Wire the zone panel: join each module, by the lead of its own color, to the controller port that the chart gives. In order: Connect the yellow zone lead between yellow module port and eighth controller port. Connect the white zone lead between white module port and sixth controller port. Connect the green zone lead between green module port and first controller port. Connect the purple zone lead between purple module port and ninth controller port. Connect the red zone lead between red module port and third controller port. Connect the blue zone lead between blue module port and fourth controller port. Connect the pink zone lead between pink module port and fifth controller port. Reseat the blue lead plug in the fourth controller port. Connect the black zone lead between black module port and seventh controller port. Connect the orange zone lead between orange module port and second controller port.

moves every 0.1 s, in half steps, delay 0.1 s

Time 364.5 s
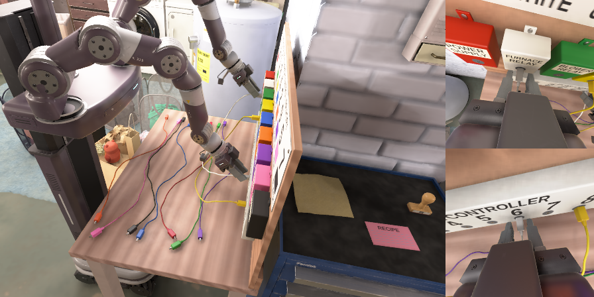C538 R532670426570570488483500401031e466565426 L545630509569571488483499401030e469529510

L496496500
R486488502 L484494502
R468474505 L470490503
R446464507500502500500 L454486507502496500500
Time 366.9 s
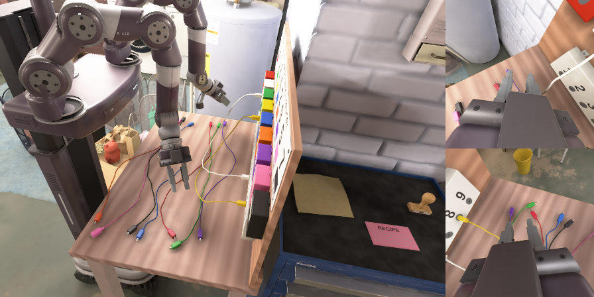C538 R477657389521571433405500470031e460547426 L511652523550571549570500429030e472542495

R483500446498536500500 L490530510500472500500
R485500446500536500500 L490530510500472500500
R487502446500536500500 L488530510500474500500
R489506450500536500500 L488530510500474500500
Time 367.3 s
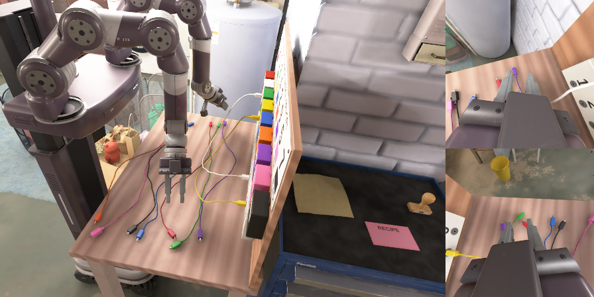C538 R474657377502571430400500497031e464548416 L509659526539571559583500445030e476549492

R495514456500536500500 L490530510500472500500
R501522464498536500500 L490530510500474500500
R507530470498536498500 L490530510500474500500
R508536474500536498500 L490528512500474500500
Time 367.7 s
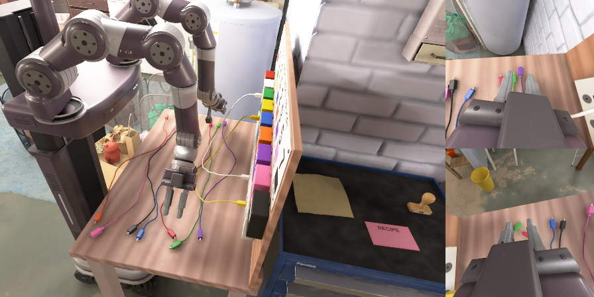C538 R475662369482571432403500525031e468555408 L507666528526571566593500463030e480557491

R510538478500534498500 L490524510500478500500
R510532484500526500500 L492518508500484500500
R506522490500518500500 L494512504500488500500
R502510496500510498500 L496506502
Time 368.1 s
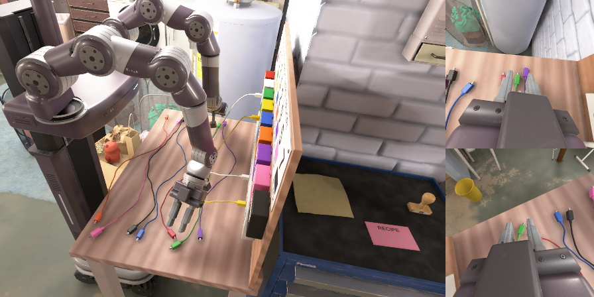C538 R478669365468571437411500545031e471564403 L506671530516571569597501476030e482562491

R498502498 L498500502500498500500
hold
L498498500
hold
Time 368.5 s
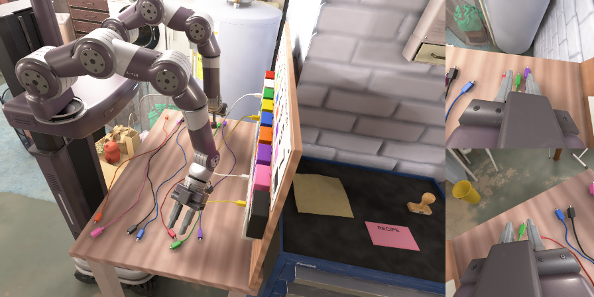C538 R478670365468571438411501546031e471565402 L506671530516571569597501477030e482562491

hold
L500498500
R498498502 L502498500
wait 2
L498500500
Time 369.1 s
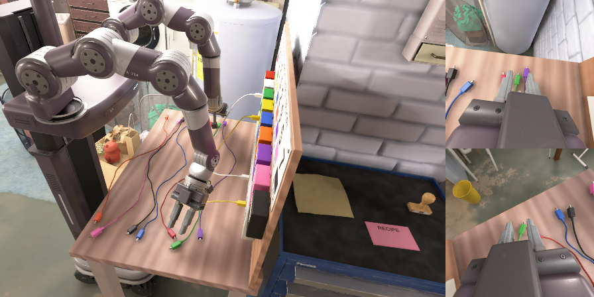C538 R478670365468571437411501546031e471565403 L506671530516571569597501477030e482562491

R498506498500506500500 L498506500
R498514498500510500500 L498516500
R498522498500516500500 L500530500498502500500
R500528498500522500500 L500540502
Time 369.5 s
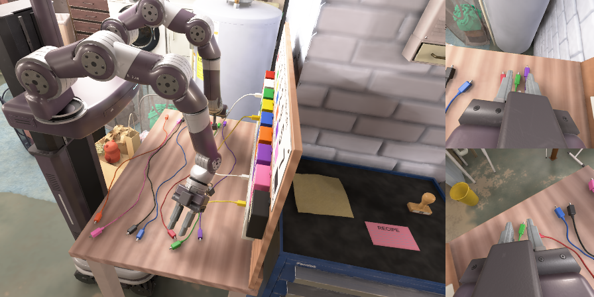C538 R478673365463571440415500553031e472569401 L506675530516571569597501477030e483566491

R500530496500522500500 L498540502500502500500
R500532496500522498500 L498538502
R498536498500518498500 L498532500
R498538500502510500500 L498526500
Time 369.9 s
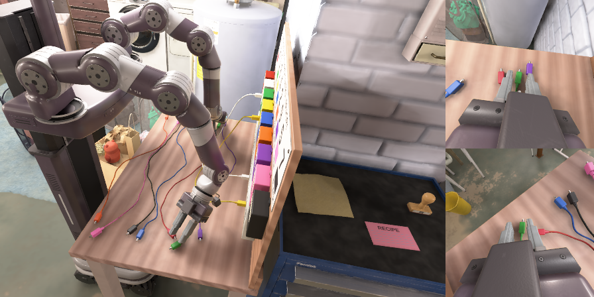C538 R478681364454571447425501566031e473579398 L506684530516571569597501476030e483574492

R498534500 L498522500
R498528498 L498516500
R498514500500500498500 L498508500
hold
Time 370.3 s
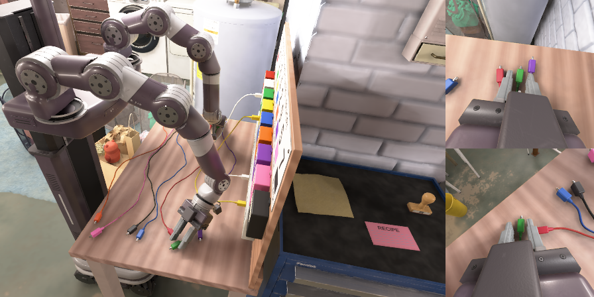C538 R478687364453571448426500567031e472586398 L506688530516571569597501476030e483578492

hold
R498498500500500500470 L498500500500502500470
hold
hold
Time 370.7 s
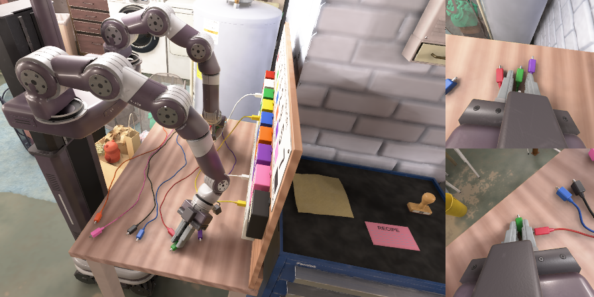C538 R478687364453571448426500567014e472586398 L506688530517571568597501475014e483578492

hold
hold
hold
R502488502500494500500 L496484498500502500500
R504476504500486500500 L496468494500504498500
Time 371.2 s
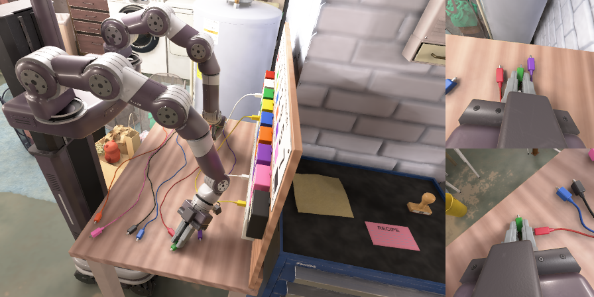C538 R478686364454571447425500566014e472584398 L506687530517571568597501474013e483577492

R506460506498476500500 L496450488500510498500
R508446512498468500500 L494438482500518498500
R510438522498464500500 L492448484500524496500
R507434532498464500500 L492464486500526496500
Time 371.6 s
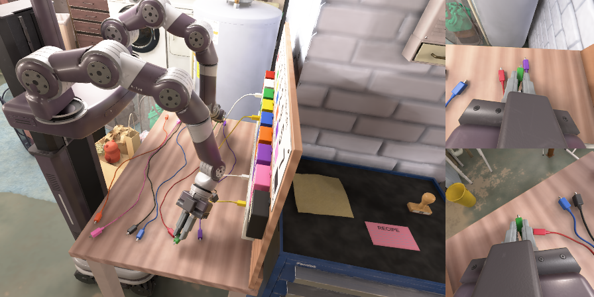C538 R480675367467571438412501547014e472571404 L506676527528571565593498462013e480566490

R509432546498466498500 L494476488498528496500
R509430556498466496500 L494482488496530494500
R509428560498464496500 L494484488496530494500
R509430560498466496500 L492484488498530494500
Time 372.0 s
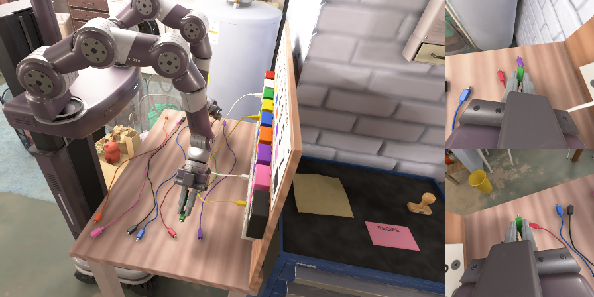C538 R482660379488571430402504521014e468554416 L505671524544571556582494443013e477561492

R511436564500466494500 L492482488498530496500
R515442570500464494500 L494482486496530496500
R519454578500464496500 L494484488494528496500
R523464584500466496500 L494484488494528496500
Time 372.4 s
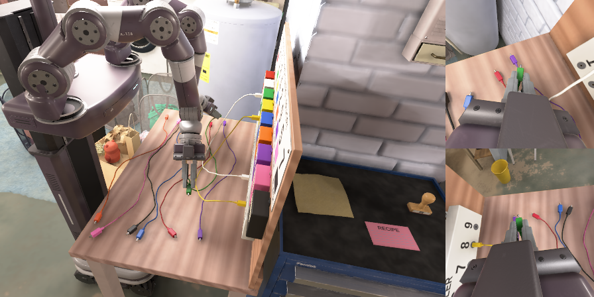C538 R485648394510571430401508494014e460542428 L503668521557571542567490427013e474558496

R526472590500466494500 L494484488496530496500
R528474595500464494500 L492484488496530496500
R528476595502464494500 L494482486496530496500
R528476595504464494500 L492482486494530496500
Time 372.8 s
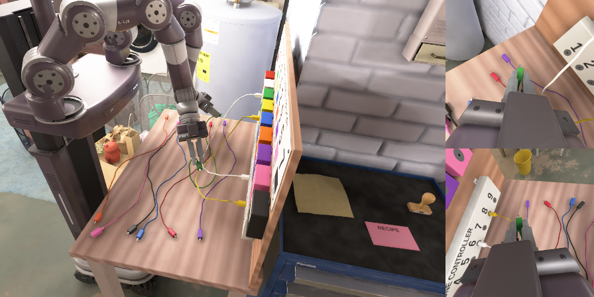C538 R491642415531570436406512468014e453538440 L502665518566570526549486414013e471555503

R528476595504464496500 L492482486494530496500
R528478595502464496500 L492482486494530496500
R528478595504464496500 L492484486494530498500
R528476595504464494500 L494484488494530498500
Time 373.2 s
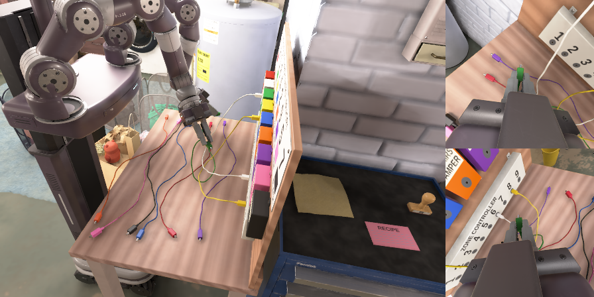C538 R497637436549570448419516444014e446535448 L501661515572569507528480406013e468553513

R528476595504464494500 L494484486496530498500
R526476594504464496500 L498484486496530500500
R528476595506462496500 L510490484494530500500
R528476595506462496500 L526498482494528500500
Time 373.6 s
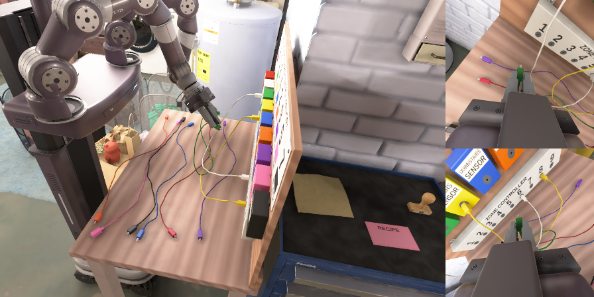C538 R504632457564569466438520425014e442533452 L502659512572569488506476403013e466550522

R528476595506464498500 L550510481496526500500
R528476593504464498500 L568520479498522500500
R536480587504464498500 L574524481500516500500
R549484577506466498500 L576526483500512500500
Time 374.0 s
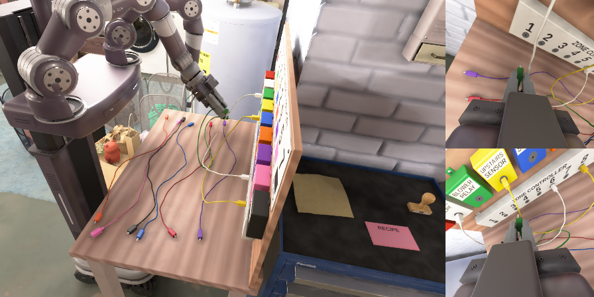C538 R511628478571569486460523411014e440534455 L515663508568568475490474404013e471554522

R563490555504470498500 L574526483500510500500
R573496535504474498500 L570524483500508500500
R576502517502480500500 L564520485
R572504505502486500500 L556516489
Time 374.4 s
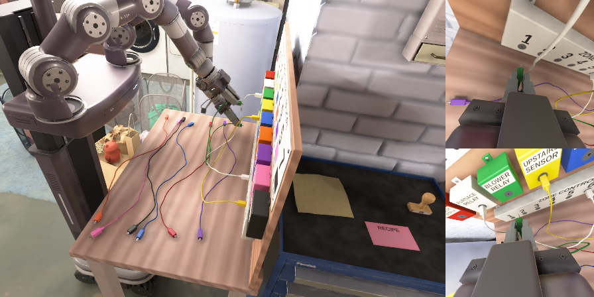C538 R526627488573569501478525406014e447539454 L531669505566568470484474405013e477561519

R560504499502490498500 L544512491502500500500
R546502497502492498500 L532508493
R526500496 L514502494
R508500496500498500500 L502498498
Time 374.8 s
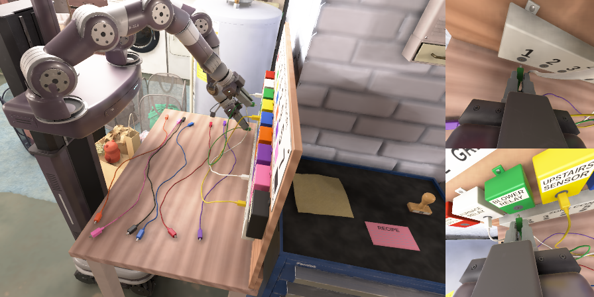C538 R536628488573568507484526405014e453543452 L539671504566569471484475405013e479565517

hold
hold
R496498496
hold
hold
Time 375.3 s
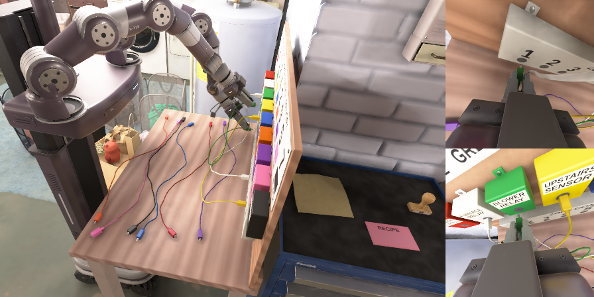C538 R536628488573568507485526405014e453543452 L539671504566569471484475405013e479565517

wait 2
R502498498 L502496496
R506500496 L504496496
R508500494 L506498496
R508500496 L508498496
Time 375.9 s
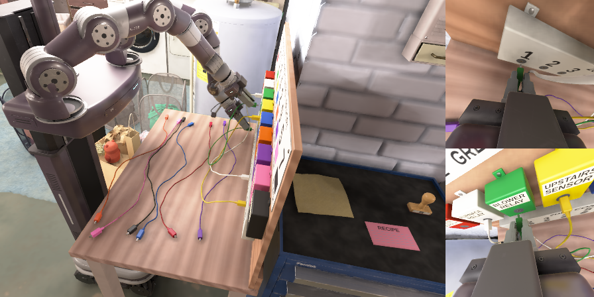C538 R537628488573568507484526405014e454544451 L539671504566569471484475405013e480565516

R510498496 L510496496
R510496496 L512496496
R510498494 L512498496
R516498494 L516498496
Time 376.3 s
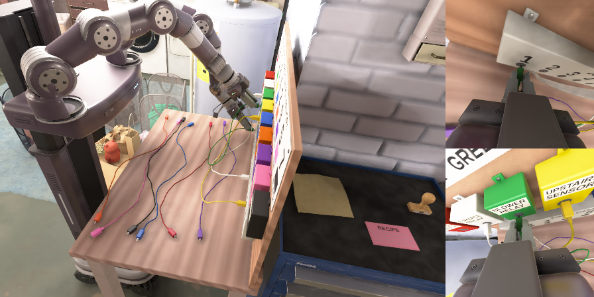C538 R540628488572569507485526405014e455546451 L542671503566569471484475405013e481566516

R528498493 L528498495
R538498493 L538498493
R534498495 L534498493
R532498495 L534498493
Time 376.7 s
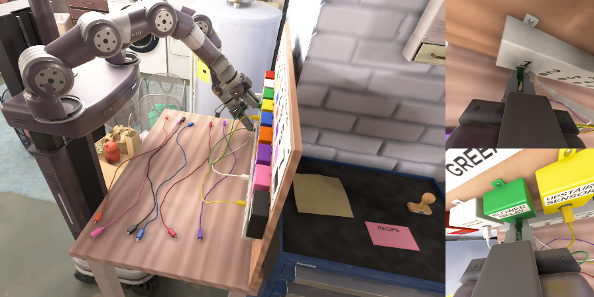C538 R542628487571570507484526405014e457548450 L544671503565570471484475405013e482567515

R532498495
hold
hold
hold
hold
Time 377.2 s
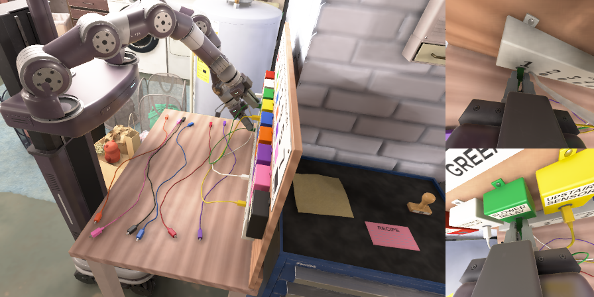C538 R542628487571570507484525405014e457548450 L544671503565570471485475405013e482567515

R520498496 L520498494
R506498498 L506498496
R500498498 L500498498
R496498498 L496498498
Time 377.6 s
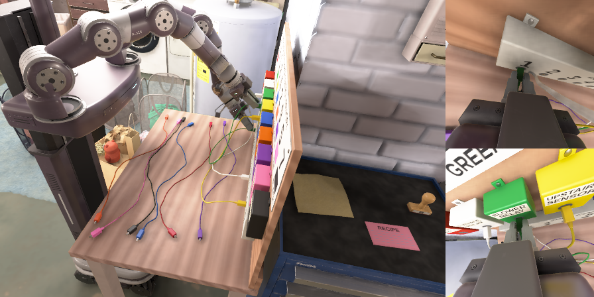C538 R542628487572569507484526405014e456546450 L544671503566570471484475404013e481566515

R496498498
hold
hold
hold
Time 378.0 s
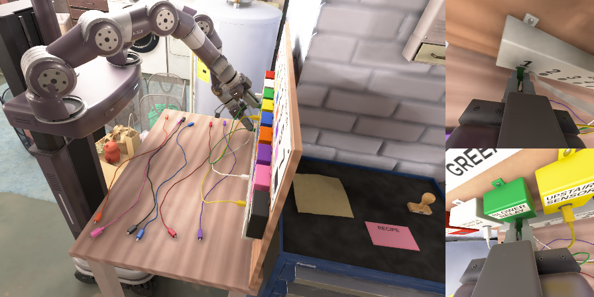C538 R542628487573568507484526405014e456546451 L544671503566569471484475404013e481566515

hold
R492498498
hold
hold
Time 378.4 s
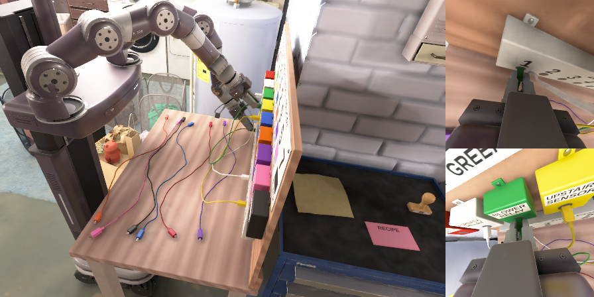C538 R542628487573568507484526405014e455546451 L544671503566569471484475405013e481566515

R496496498500500500500
hold
hold
hold
